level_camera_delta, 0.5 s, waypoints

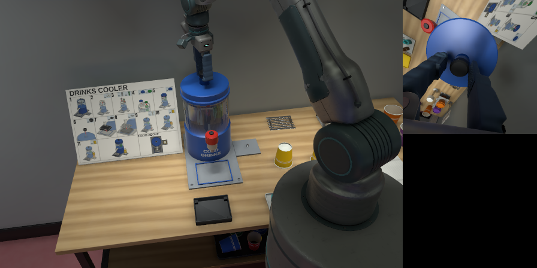R -35 592 1050, 1 100 0, -38 0 92, 46. Base. Camera 936, -4 64 77, 100 6 0

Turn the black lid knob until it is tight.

R487501482500367500500 B500500500
